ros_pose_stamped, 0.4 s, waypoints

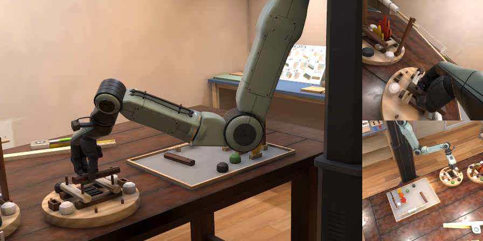R 506 346 1034, 0 0 -100, 100 -10 0, 19, tips 19 37 148, 31 76 150, 8 76 150, -13 47 74. Base. Camera -618 1059 1504, 70 -67 -25, -70 -71 -5
pose: {position: {x: 0.5062, y: 0.3458, z: 1.0343}, orientation: {x: -0.740, y: -0.672, z: 0.001, w: 0.001}}
gripper: {position: 0.0192}
thumb: {thumb_x: 0.0193, thumb_y: 0.0374, thumb_z: 0.1484}
index: {index_x: 0.0305, index_y: 0.0756, index_z: 0.1495}
middle: {middle_x: 0.0076, middle_y: 0.0758, middle_z: 0.1497}
ring: {ring_x: -0.0131, ring_y: 0.0465, ring_z: 0.0743}
base: {forward: 0.0000, left: 0.0000, turn_left: 0.000}

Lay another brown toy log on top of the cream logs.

pose: {position: {x: 0.5057, y: 0.3462, z: 1.0242}, orientation: {x: -0.743, y: -0.669, z: 0.005, w: -0.017}}
gripper: {position: 0.0043}
thumb: {thumb_x: 0.0214, thumb_y: 0.0615, thumb_z: 0.1404}
index: {index_x: 0.0286, index_y: 0.0641, index_z: 0.1466}
middle: {middle_x: 0.0071, middle_y: 0.0645, middle_z: 0.1453}
ring: {ring_x: -0.0135, ring_y: 0.0469, ring_z: 0.0740}
